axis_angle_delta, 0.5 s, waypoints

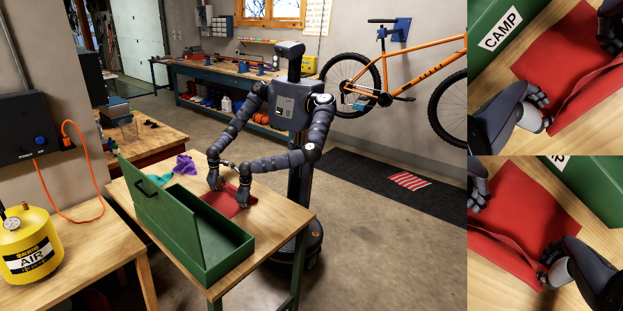R 526 -95 25, -59 2 -81, 80 7 -59, 23, tips 15 27 124, 21 66 126, 4 64 125, -13 66 122, -27 67 110. L 521 100 24, -59 -1 -81, -81 7 59, 23, tips 15 -27 124, 21 -66 125, 4 -64 125, -13 -66 121, -28 -67 109. Base. Camera 1371 953 926, -59 -66 -46, -74 68 -2

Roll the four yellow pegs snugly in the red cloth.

right position: 0.8 -0.1 1.1; rotation: 0.11 -0.99 0.00 1.8; gripper: 2.8; thumb: 0.0 -0.1 0.0; index: 0.0 0.0 0.0; middle: 0.0 0.7 0.1; ring: 0.0 0.2 0.0; little: 0.0 0.3 0.0
left position: 0.8 0.1 1.1; rotation: -0.29 -0.96 0.00 2.2; gripper: 2.8; thumb: 0.0 0.1 0.0; index: 0.0 -0.2 0.0; middle: 0.0 -0.8 0.1; ring: 0.0 -0.2 0.0; little: 0.0 -0.3 0.0
base: 0.0 0.0 0.0
